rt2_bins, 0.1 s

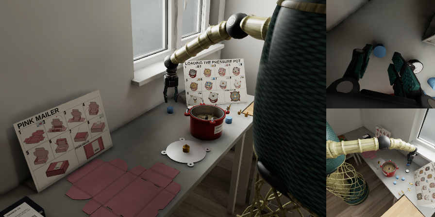R 987 -156 96, 0 0 -100, -43 -90 0, 48. Base. Camera -343 756 810, 76 -49 -44, -54 -84 0

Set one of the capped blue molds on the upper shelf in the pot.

0 128 129 127 128 128 128 146 128 128 128
